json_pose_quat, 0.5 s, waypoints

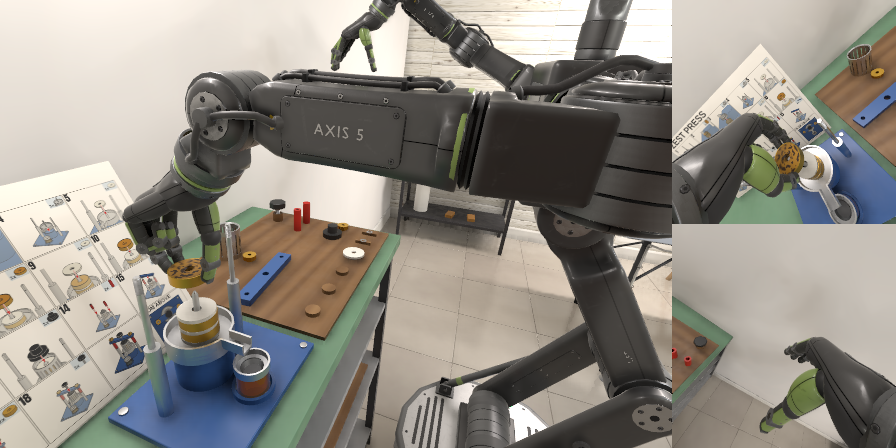R 548 -220 415, 0 0 -100, 100 0 0, 96, tips 15 -12 123, 21 106 124, 4 106 125, -13 107 122, -28 104 102. L 497 525 182, 1 1 -100, -100 8 -1, 43, tips 14 -16 124, 24 -73 126, 6 -74 125, -10 -43 56, -22 -42 51. Base. Camera 193 816 416, 32 -85 -41, -93 -37 4
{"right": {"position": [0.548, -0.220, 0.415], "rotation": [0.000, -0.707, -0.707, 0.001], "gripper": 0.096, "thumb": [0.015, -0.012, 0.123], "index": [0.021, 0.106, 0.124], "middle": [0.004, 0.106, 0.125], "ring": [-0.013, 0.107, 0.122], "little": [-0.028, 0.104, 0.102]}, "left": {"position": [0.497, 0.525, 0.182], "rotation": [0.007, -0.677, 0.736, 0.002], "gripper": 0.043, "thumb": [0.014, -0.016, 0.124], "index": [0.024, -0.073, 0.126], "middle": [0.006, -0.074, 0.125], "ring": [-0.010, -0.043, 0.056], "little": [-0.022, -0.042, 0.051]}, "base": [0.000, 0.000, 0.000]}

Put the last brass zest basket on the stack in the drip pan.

{"right": {"rotation": [0.001, -0.707, -0.707, 0.001]}, "left": {"position": [0.495, 0.524, 0.171], "rotation": [0.008, -0.678, 0.735, 0.002], "gripper": 0.028, "thumb": [0.015, -0.031, 0.121], "index": [0.023, -0.065, 0.123], "middle": [0.006, -0.066, 0.123], "little": [-0.021, -0.041, 0.052]}}
